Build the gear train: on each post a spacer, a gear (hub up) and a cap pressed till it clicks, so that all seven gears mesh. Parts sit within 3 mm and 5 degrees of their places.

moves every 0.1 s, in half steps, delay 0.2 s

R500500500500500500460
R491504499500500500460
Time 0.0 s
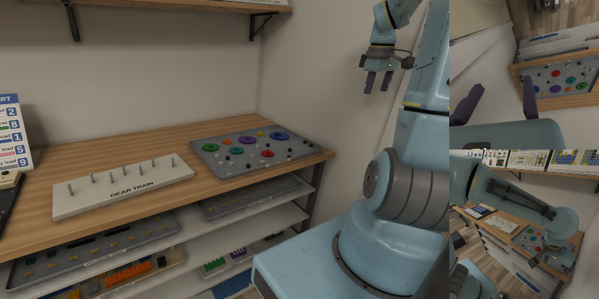C527 R605539422500600499412499453072e583456350

R475512499500500500460
R446524500499500497460
R415540497
R393548495498500499500
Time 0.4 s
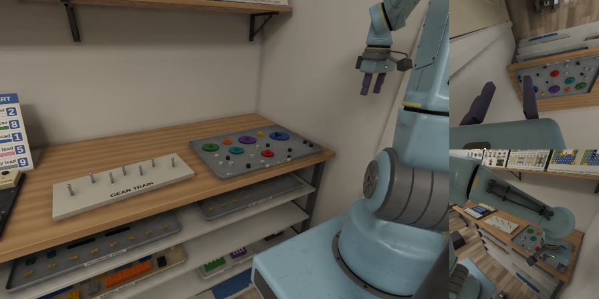C527 R599542422500600499412500453036e582455350

R384552494496500500500
R383554496
R381554495498500499500
R378554496498500499500
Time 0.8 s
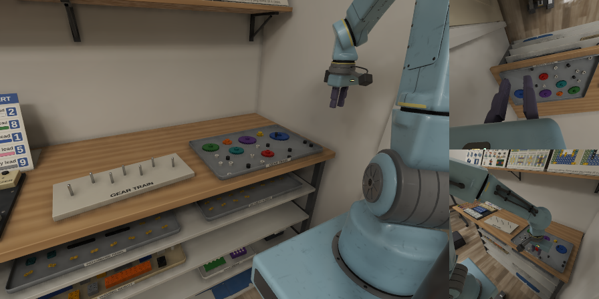C527 R575553421501600497412500453023e577456354

R383554496498500499500
R381556495498500499500
R381554495498500499500
R383552496497500501500
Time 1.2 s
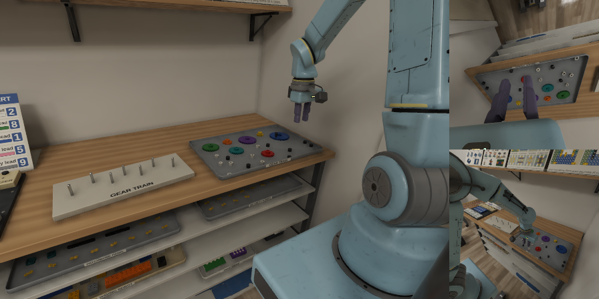C527 R549565419503600495412500453023e568460364

R381552495496500500500
R379554494
R381554495498500499500
R387558496498500499500
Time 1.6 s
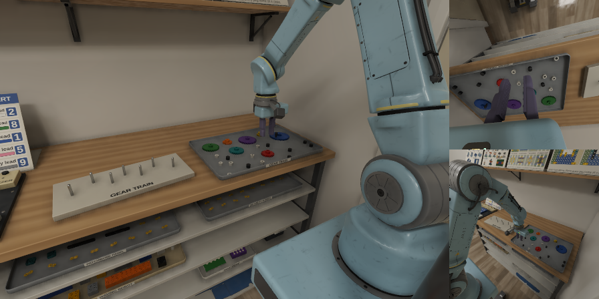C527 R523577418504600493412500453023e555467375

R392564497
R418570496497500501500
R453574497
R481564500
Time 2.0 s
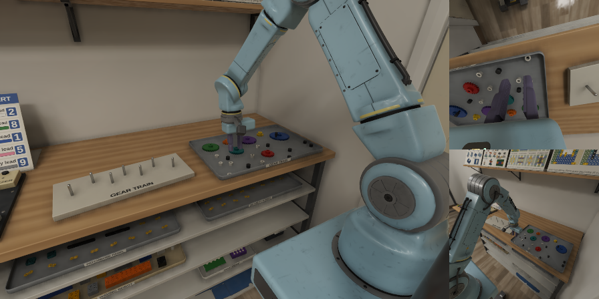C527 R501590417505599491412500453023e539479384

R494544501
R500522500
R502508501
hold
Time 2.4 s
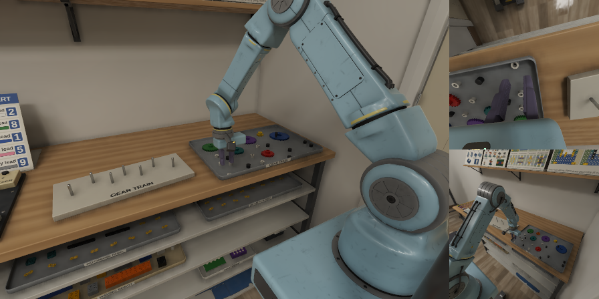C527 R498601417505599491412500453023e534485388

hold
hold
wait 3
R504512498
R509526496
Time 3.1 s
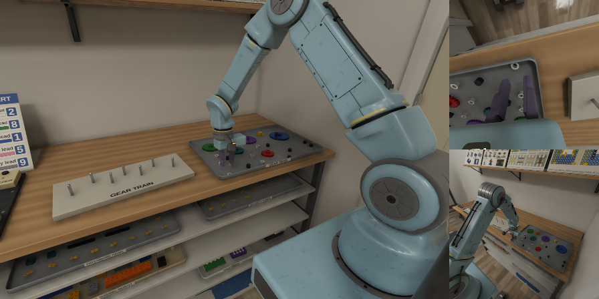C527 R498601417505599491412500453023e534485389

R511538497
R511542497
R508536498
R504524500
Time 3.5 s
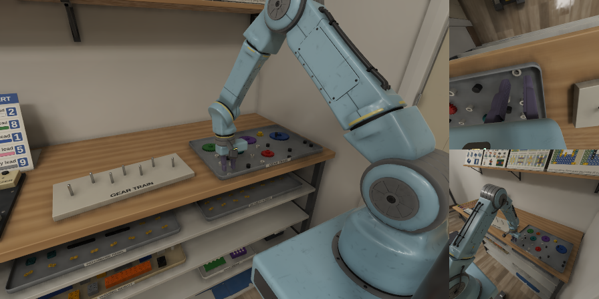C527 R500608416505599491412500453023e532489391

R502512501
hold
hold
R500498500500500500477
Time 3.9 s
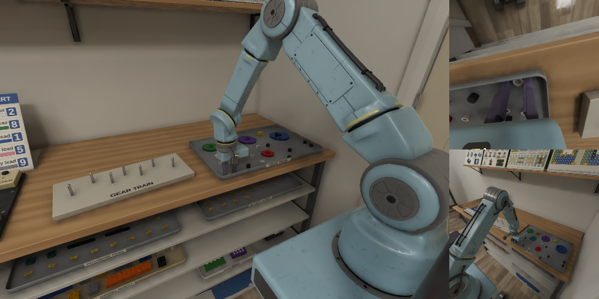C527 R501612416505599491412500453023e531491393

R500500500
hold
hold
hold
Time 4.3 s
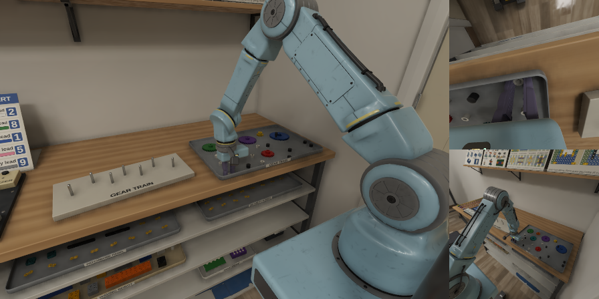C527 R501611416505599491412500453015e532491393

hold
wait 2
R500482500
R498462499
R491434499500502500500e522462476
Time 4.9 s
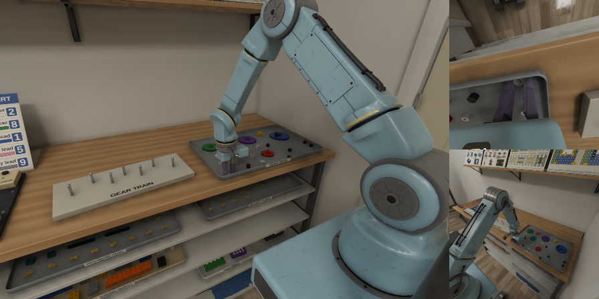C527 R501609417504599491412500453015e532490392

R477420500500508500500e519458469
R444436499500522500500e490478470
R412464498500534500500
R386486498500544500500
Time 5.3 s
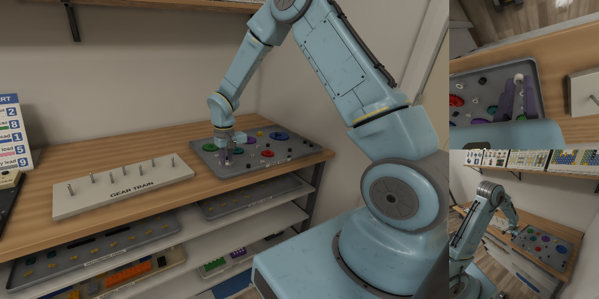C527 R495596416504600491408500460015e534483386

R374498498500548500500
R371504496500550500500
R373506497499550502500
R373504497499550502500
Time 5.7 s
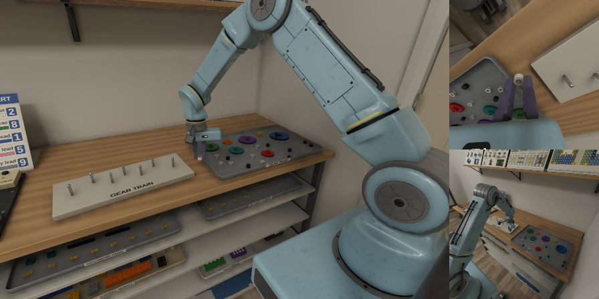C527 R469594416501600490400501494015e518491382

R379504498500548500500
R393504498502542501500
R411504499501534503500
R442502499501524503500
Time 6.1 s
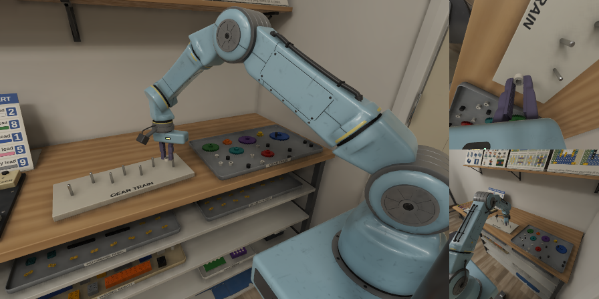C527 R443595415498600490404501529015e503504378

R465502500500514500500
R486500501500506500500
R494500501
hold
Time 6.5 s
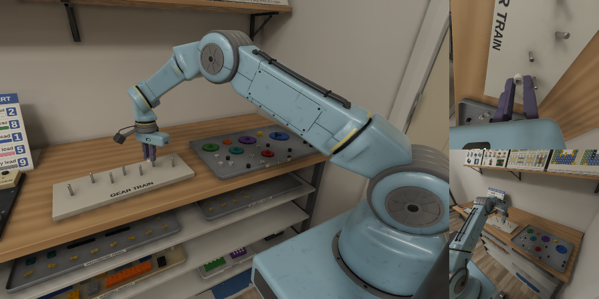C527 R434595415496600491409500541015e497511377

hold
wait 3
R494502499
R484504495
R475506492
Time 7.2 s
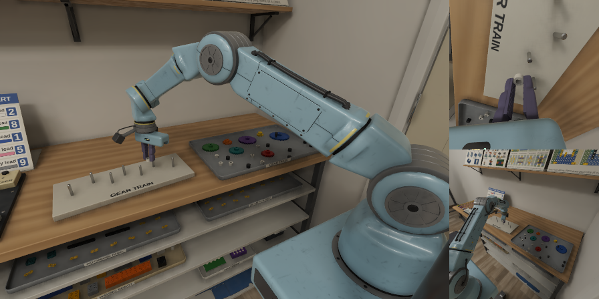C527 R434595415496600491409500541015e497511377

R470506491
R475506492
R483506494
R492506498
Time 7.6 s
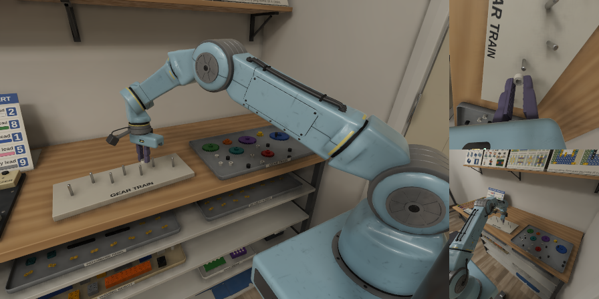C527 R428597413496600491409500541015e494516376

R498512499
R500518500
R500524500
R500532500
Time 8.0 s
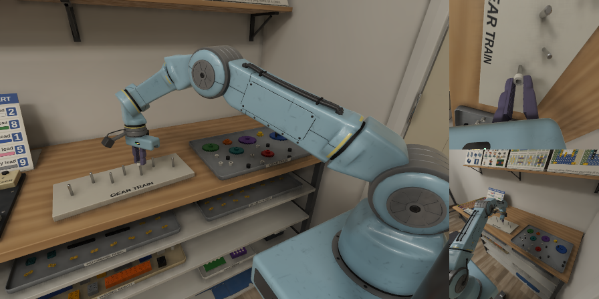C527 R427599413496600491409500541015e493519376

R500538500
R500534500
R502524501
R502510501
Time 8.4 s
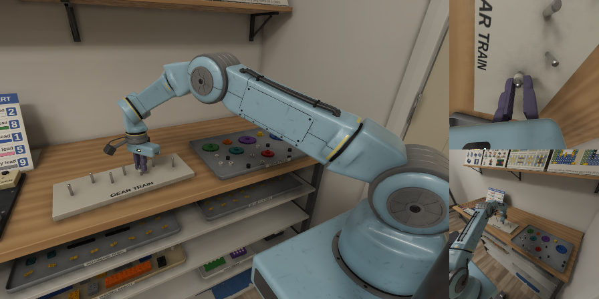C527 R427606413496600491409500541015e492522377

hold
hold
R497500501500500500510
R496500502500500500509
